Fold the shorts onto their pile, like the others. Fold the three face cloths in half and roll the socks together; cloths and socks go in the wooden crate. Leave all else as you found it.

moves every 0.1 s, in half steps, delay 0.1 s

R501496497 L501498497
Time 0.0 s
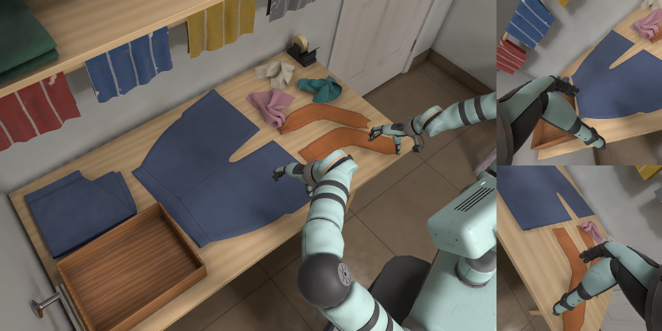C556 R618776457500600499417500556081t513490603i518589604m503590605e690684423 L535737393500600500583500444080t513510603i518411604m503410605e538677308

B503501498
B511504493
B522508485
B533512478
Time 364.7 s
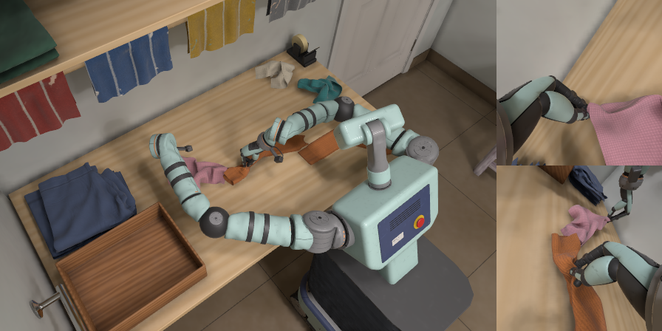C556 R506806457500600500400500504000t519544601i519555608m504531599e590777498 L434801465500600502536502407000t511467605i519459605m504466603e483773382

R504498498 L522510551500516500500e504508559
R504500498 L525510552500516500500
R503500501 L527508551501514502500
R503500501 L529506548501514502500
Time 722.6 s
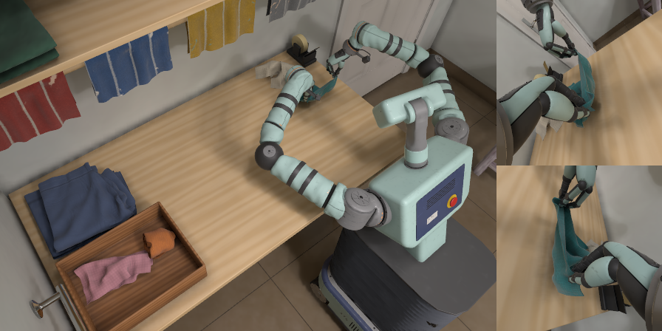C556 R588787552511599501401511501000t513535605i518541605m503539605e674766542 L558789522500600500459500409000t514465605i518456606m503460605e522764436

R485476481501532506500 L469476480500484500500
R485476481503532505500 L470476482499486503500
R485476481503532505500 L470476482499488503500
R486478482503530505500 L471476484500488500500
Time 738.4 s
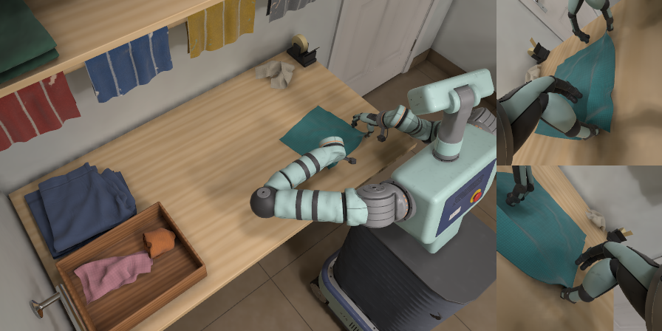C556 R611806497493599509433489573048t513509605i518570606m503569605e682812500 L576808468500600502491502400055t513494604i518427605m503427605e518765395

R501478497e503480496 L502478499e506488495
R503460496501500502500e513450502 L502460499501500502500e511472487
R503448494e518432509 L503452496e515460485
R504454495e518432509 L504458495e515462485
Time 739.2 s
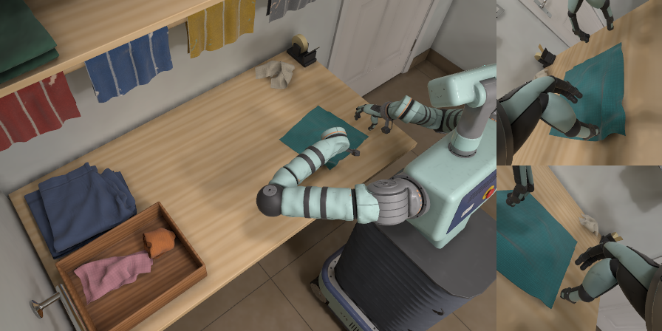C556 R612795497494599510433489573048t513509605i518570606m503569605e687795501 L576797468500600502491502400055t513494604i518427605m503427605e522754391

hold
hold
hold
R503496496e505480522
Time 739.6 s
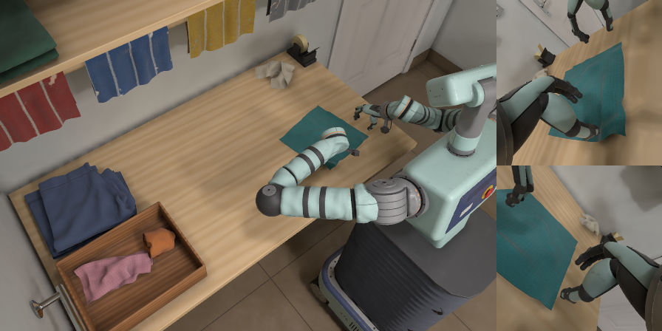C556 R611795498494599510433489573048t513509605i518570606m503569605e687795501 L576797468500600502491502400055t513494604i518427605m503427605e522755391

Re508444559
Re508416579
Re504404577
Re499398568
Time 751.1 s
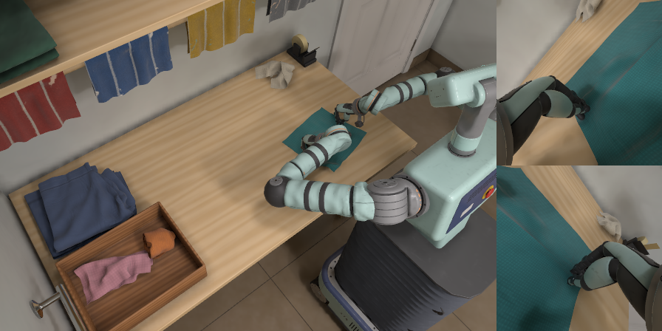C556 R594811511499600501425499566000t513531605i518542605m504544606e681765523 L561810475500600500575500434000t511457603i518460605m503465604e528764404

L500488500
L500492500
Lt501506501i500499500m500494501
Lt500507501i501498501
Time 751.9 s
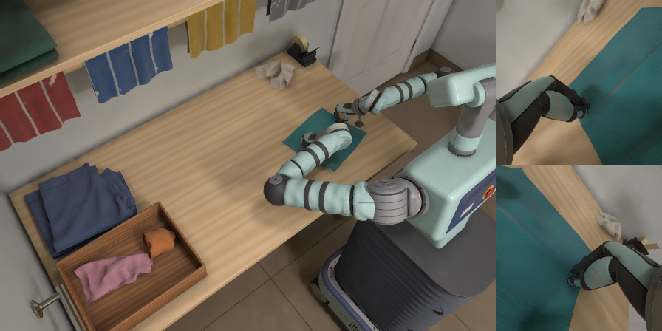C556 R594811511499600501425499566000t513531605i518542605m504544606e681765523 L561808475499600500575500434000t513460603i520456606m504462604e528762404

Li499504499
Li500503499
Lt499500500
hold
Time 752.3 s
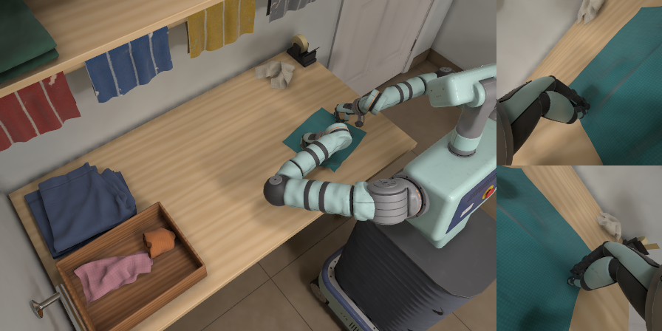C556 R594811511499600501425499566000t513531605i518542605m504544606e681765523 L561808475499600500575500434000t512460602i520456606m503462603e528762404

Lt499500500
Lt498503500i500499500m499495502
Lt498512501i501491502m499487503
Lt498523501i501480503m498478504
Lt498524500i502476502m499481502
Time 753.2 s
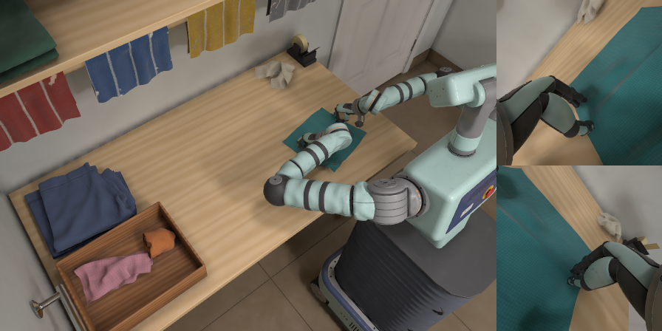C556 R594811511499600501425499566000t513531605i518542605m504544606e681765523 L561808475499600500575500434036t511486603i520438609m503437606e528762404

Lt501500501i499496498
Li499501498
Lt501499500
Li499503499m501500500
Lt501499500
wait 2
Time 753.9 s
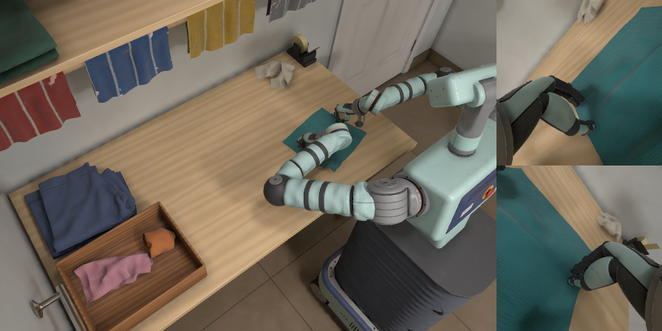C556 R594811511499600501425499566000t513531605i518542605m504544606e681765523 L561808475499600500575500434036t512485604i518436606m504436605e528762404

hold
L510498493500498500500
L519500488502494499500
L515504490
L508508494499498498500
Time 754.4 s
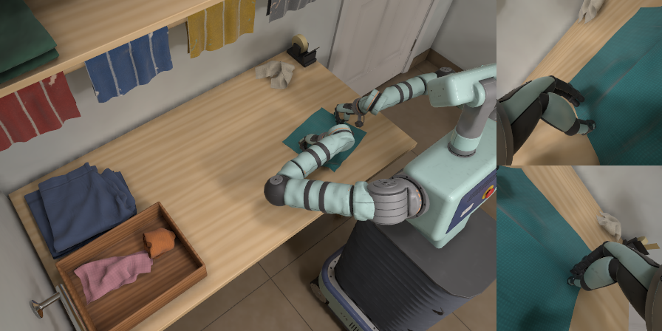C556 R594811511499600501425499566000t513531605i518542605m504544606e681765523 L563808473500600501577501436036t512485604i518437606m504436605e528763404

L504506498
L502502499500498500500
hold
hold
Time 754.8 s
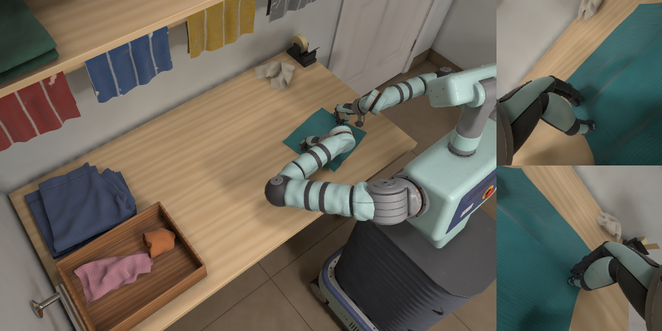C556 R594811511499600501425499566000t513531605i518542605m504544606e681765523 L564810473500600500577500437036t512485604i518437606m504436605e529764404

hold
L502502499
L502508499
L500504500
hold
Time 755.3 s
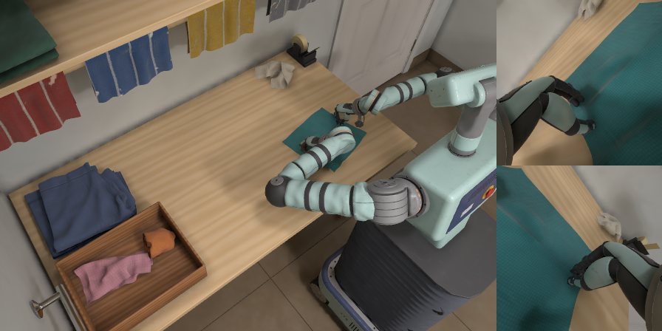C556 R594811511499600501425499566000t513531605i518542605m504544606e681765523 L564811473500600501577500437036t512485604i517437606m504436605e529765404

hold
hold
Li500499500
L501504497t501499501
Li501499500
Lm499499501
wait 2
Lt500494500i500505500m500505500
hold
L500504500t500493500i499505500m500505500
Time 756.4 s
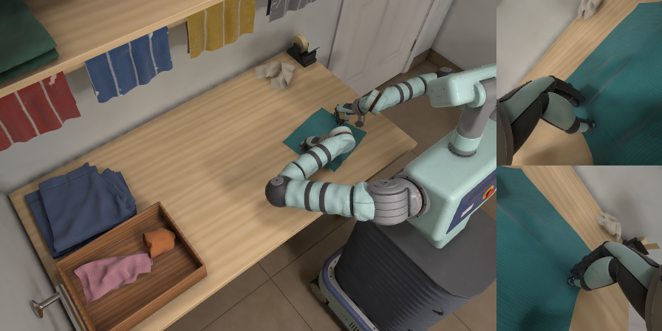C556 R594811511499600501425499566000t513531605i518542605m504544606e681765523 L564810473500600500577500437033t512484605i518439605m503438605e529765404

L500502500t500493499i499506500m500505500
Lt500493499i500505500m500505500
L499504498t500494500i500506500m500505500
Li500506500m500505500
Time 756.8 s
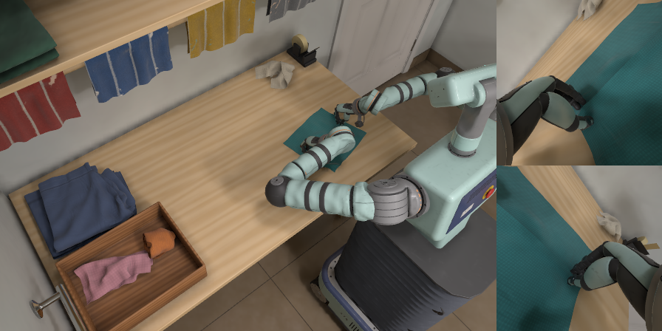C556 R594811511499600501425499566000t513531605i518542605m504544606e681765523 L564810473500600500577500437020t512477604i518445606m503444605e529765404

Lt500496500i500506500m500505500
Lt500494500i500506500m500505500
Lt500493499i500506499m500505500
Lt500493499i500507499m500505500
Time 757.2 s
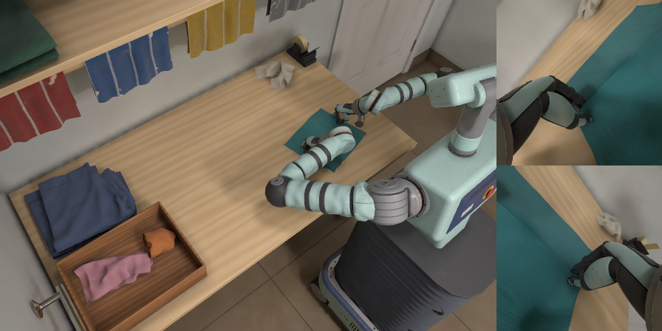C556 R594811511499600501425499566000t513531605i518542605m504544606e681765523 L564810473500600500577500437010t512474605i518451606m503450605e529765404

Lt500493500i500506500m500505500
Li500505500m500505500
Lt501500500i500506499m500505500
Li500506498m500506500
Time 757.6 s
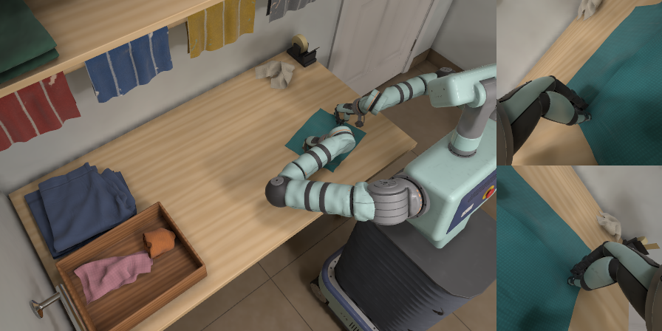C556 R594811511499600501425499566000t513531605i518542605m504544606e681765523 L564810473500600500577500437001t512470606i518456606m503456605e529765404

Lm500506500
Lt502482495i498509497m501503498
Lt503469487i497516492m501506495
Lt505460479i497523487m501509493
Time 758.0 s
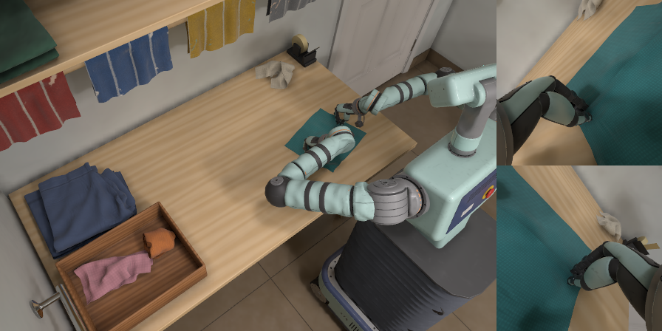C556 R594811511499600501425499566000t513531605i518542605m504544606e681765523 L563810473500600500577500437000t512471605i518459605m503459606e529765404

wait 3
L502506499
hold
hold
R501490497 L502492499
R501476497 L502480499
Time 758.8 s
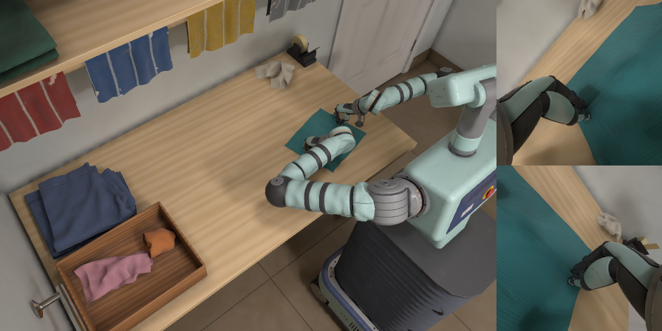C556 R594811511499600501425499566000t513531605i518542605m504544606e681765523 L564810473500600500577500437000t512469605i518458605m504458605e529765404

R500464500499498498500 L500468500
R501460497 L501460497
R502458495 L501456497498500501500
R501454497 L502454499498502501500
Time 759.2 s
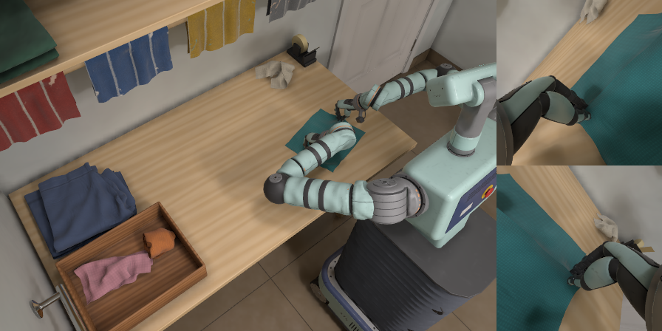C556 R594804511500600500424500565000t513531605i518542605m504544606e681762524 L563805473500600500577500437000t512469605i518458605m504458605e528761405

R501452497497502499500 L499452498
R500450496 L495450498500504500500
R498446492500504500500 L492446497500506500500
R497444490500506500500 L491444496500506500500
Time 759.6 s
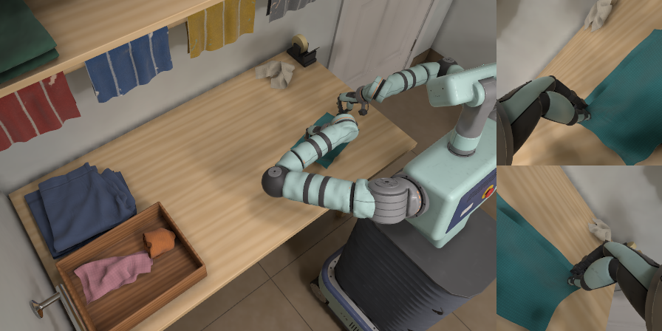C556 R594794510500600499425501566000t513531605i518542605m504544606e679756526 L563794473500600500576500435000t512469605i518458606m504458605e526754406

R494444489500506500500 L489444497500506500500
R494446489500506500500 L486446498500506500500
R493450486500512500500 L479450499500510500500
R489452483502518499500 L475454500500516500500
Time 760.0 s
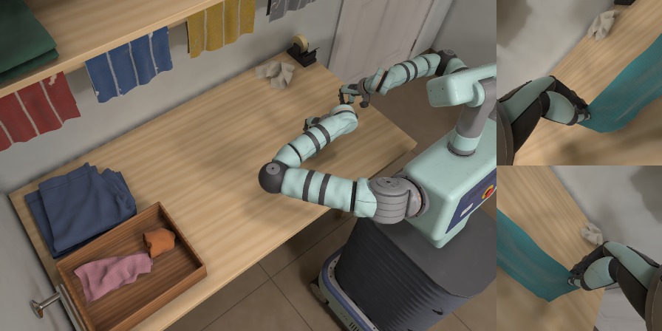C556 R592782509500600499428501570000t513531605i518542605m504544606e675747527 L560783473500600500573500431000t512469605i518458606m504458605e524746404

R484454481502520499500 L466454500500520500500
R479456477500520500500 L457456500500522500500e491504462
R475458474500520500500 L452458503500522500500
R474460473500520500500 L448462504500520500500
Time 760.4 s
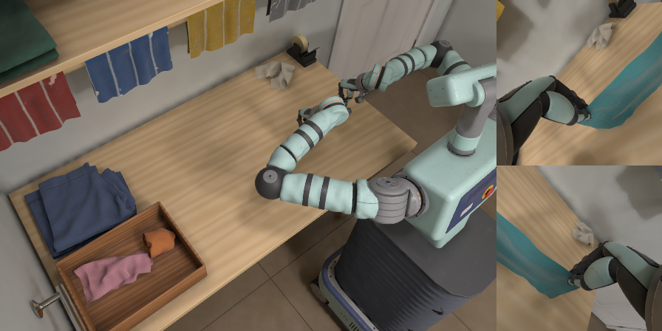C556 R589773505500600500439500579000t513531605i518542605m504544606e666737526 L552773473500600500562500422000t512469605i518458606m504458605e521743397

R474464471500522500500 L448466504501520502500
R474470471500522500500 L452470503501520502500
R474474473500520500500 L454474503500520500500
R474476473500520500500 L457478504500522500500
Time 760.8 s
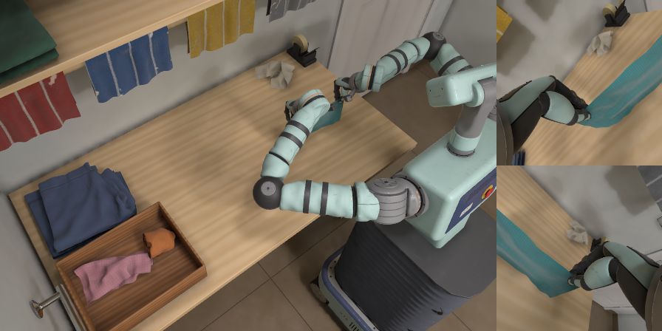C556 R582765499501600500453500588000t513531605i518541605m504544606e654725522 L540766474500600500549500413000t512469605i518458605m504458605e520743390

R476480472498522501500 L462480504501522502500
R476482472499522503500 L464482505501522502500
R476484472501520502500 L466484504501522502500
R477486474500518500500 L469488505500520500500
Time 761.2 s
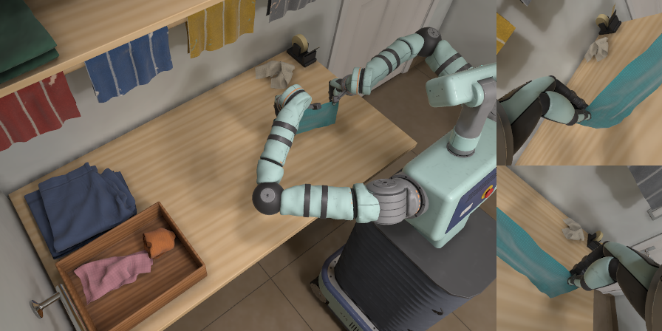C556 R576761493500600500469501595000t512531605i518541605m504544606e644715514 L531762475500600500534500406000t512469605i518458605m504458605e520744387

R480488474500518500500 L469490505500518500500
R480490474500516500500e471472461 L471490506501516502500
R481492476500514500500e473464458 L477492503501516502500
R485494481499512503500e479472464 L480492501501514502500
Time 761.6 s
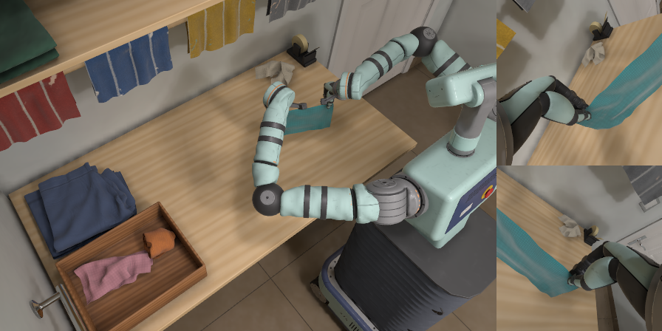C556 R570759487501600500482500598000t512531605i518541605m504544606e637708505 L523760477500600500520500402000t513469605i518458605m504458605e520746387

R494494488499508503500e488490481 L489494501
Re494498492 Le503510510
hold
hold
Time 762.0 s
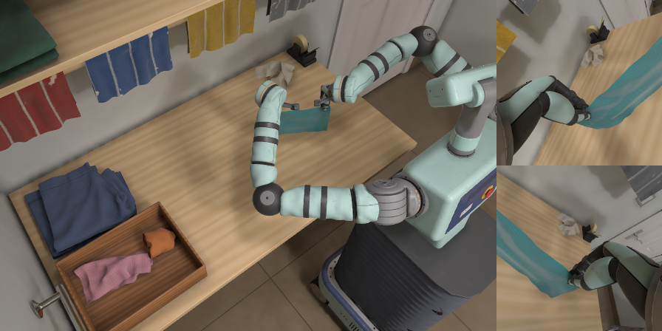C556 R568759484500600499488501599000t512531605i518541605m504544606e634703500 L520759477500600500514500401000t513469605i518458605m504458605e520747388

hold
hold
L504496498
hold
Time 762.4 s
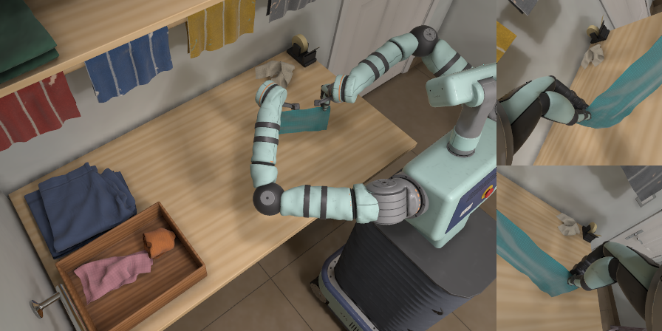C556 R568759484500600499488501599000t512531605i518541605m504544606e634703500 L520759477500600500514500401000t513469605i518458605m504458605e520747388

L504496500
hold
hold
hold
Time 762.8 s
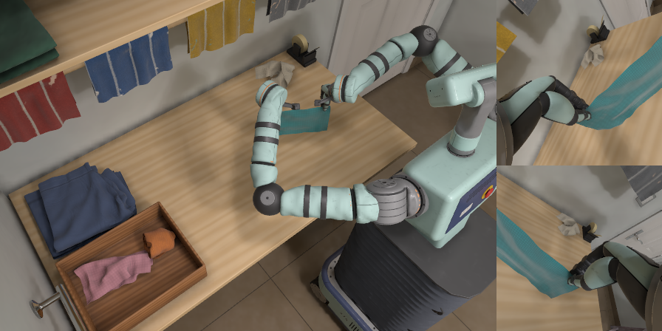C556 R568759484500600499488501599000t512531605i518541605m504544606e634703500 L520759477500600500514500401000t513469605i518458605m504458605e520747388

hold
hold
hold
hold
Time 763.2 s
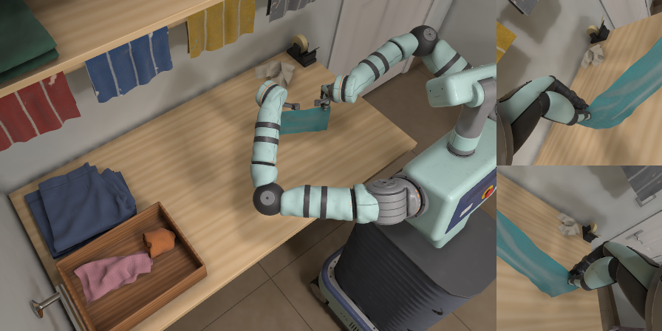C556 R568759484500600499488501599000t512531605i518541605m504544606e634703500 L520759477500600500514500401000t513469605i518458605m504458605e520747388

hold
hold
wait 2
B500501500
B500507505
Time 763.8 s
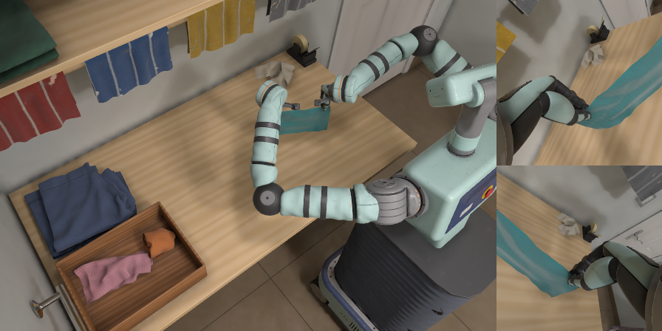C556 R568759484500600499488501599000t512531605i518541605m504544606e634703500 L520759477500600500514500401000t513469605i518458605m504458605e520747388

B501519513
B501534523
B501546531
L488502486501500497500 B500554536
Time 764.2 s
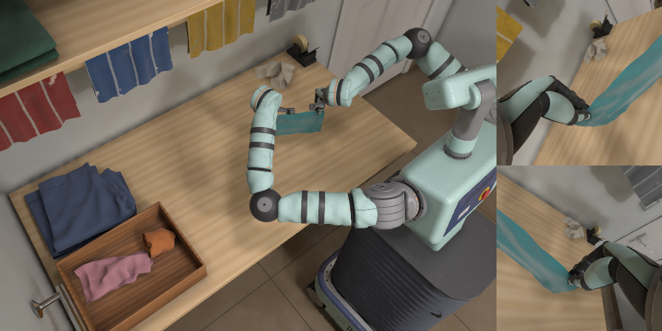C556 R560759477499600499484501599000t512531605i518541605m504544606e623703494 L512759469499600499518500402000t513469605i518458606m504458605e514747378

R495498491502500499500 B500557538
R506496499 B500556537
B501550534
B501540528
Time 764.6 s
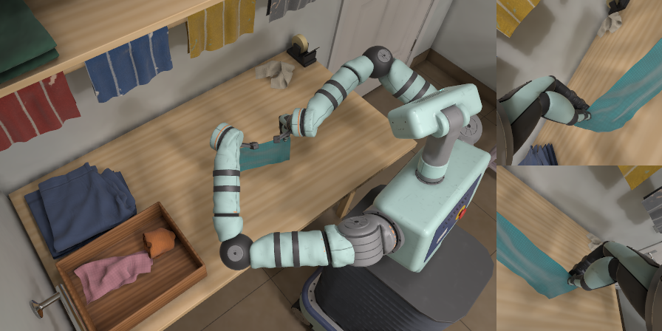C556 R530759448500600500473500596000t512531605i518541605m504544606e594703474 L484760434500600500529500404000t513469605i518458606m504458605e499747346

B500528519
B500514510
L510492506 B502508508
B506515517
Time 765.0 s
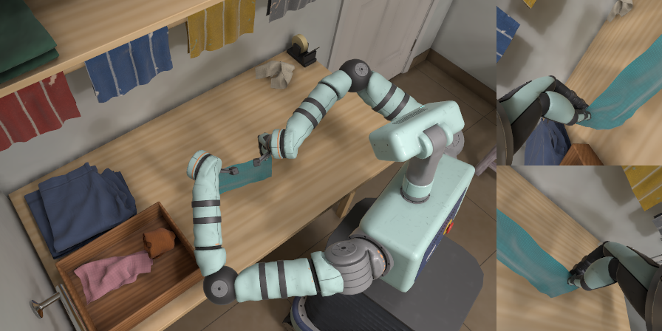C556 R517759432500600500467500594000t512531605i518541605m504544606e580703463 L472760415500600500535500406000t513469605i518458606m504458605e492747330

B511529531
B514542544
B516550553
B518553556
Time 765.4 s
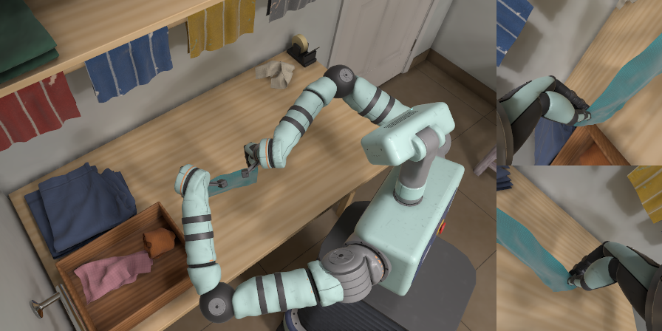C556 R503759419500600499459501591000t512531605i518541605m504544606e560703451 L460758398499600499543499410000t512469605i518458606m504458605e486747311

B517551554
B514544548
B511534537
B507521522
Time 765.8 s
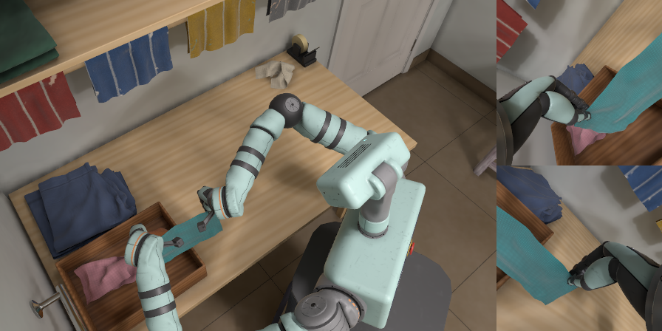C556 R475759383501600500444500583000t512531605i518541605m504544606e529703428 L436760355501600500557500418000t512469605i518458606m504458605e478747277

hold
hold
hold
hold
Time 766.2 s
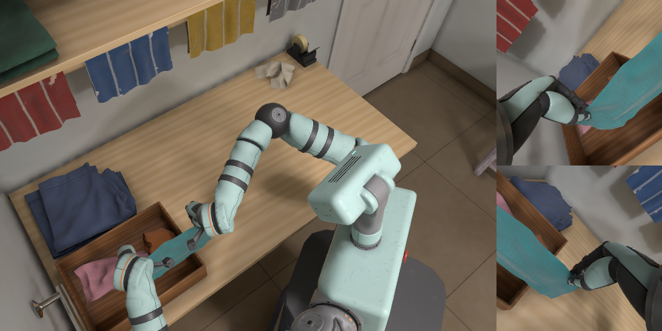C556 R471759375500600500441500581000t512531605i518541605m504544606e522703422 L433759346500600500560500420000t512469605i518458606m504458605e477747268

hold
hold
hold
hold
